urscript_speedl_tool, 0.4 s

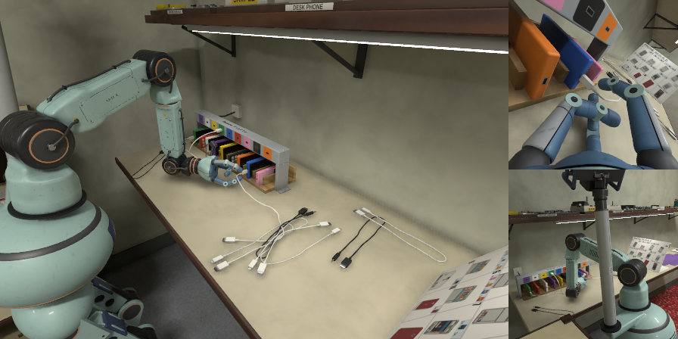R -52 486 907, 97 3 -24, -24 -7 -97, 27, tips 0 29 102, 15 9 147, -15 9 147. Base. Camera 536, 0 46 89, 100 -1 0

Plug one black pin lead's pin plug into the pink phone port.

speedl(in_tool([0.010, -0.014, -0.074, 0.00, 0.00, 0.00]), a=5)
rq_move(208)
set_thumb([0.000, 0.000, 0.000])
set_index([0.000, 0.000, 0.000])
set_middle([0.000, 0.000, 0.000])
set_base([0.000, 0.000, 0.000])
